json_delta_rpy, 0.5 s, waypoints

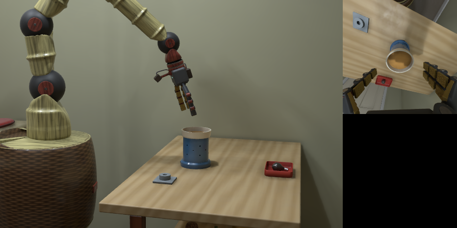R 547 130 1091, 30 8 -95, -25 97 0, 132. Camera 635 -1709 1404, -9 98 -17, 100 9 0

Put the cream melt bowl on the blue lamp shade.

{"arm": {"position": {"x": -4.1, "y": -1.2, "z": 17.0}, "rotation": {"roll": -0.2, "pitch": 0.4, "yaw": 0.0}}}
